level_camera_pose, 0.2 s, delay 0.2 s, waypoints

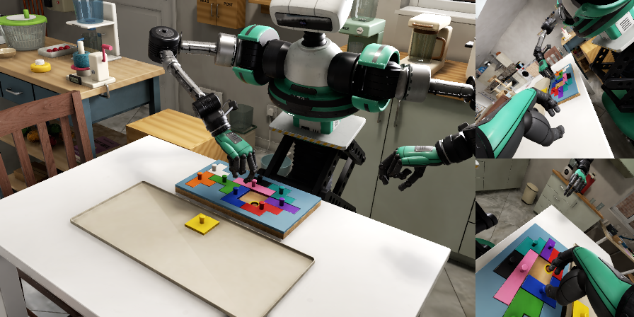R 30 650 1157, 5 100 -3, 81 -6 -58, 26, tips 15 26 124, 24 67 126, 7 68 126, -10 40 66, -21 39 60. L 411 576 1011, -26 96 12, 89 29 -36, 26, tips 15 -26 124, 24 -67 125, 6 -67 126, -9 -40 66, -21 -39 59. Base. Camera 737, 1 46 89, 100 -3 0
R507663539505600497581494442026t500500500i500500500m500500500r500500500l500500500 L603644503474596512589529464026t500500500i500500500m500500500r500500500l500500500 B500500500

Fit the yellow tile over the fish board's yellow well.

R490663518506600497581494442027m500501500r500500499l500501499 L603644503475596512589528464026t500499500r500500499
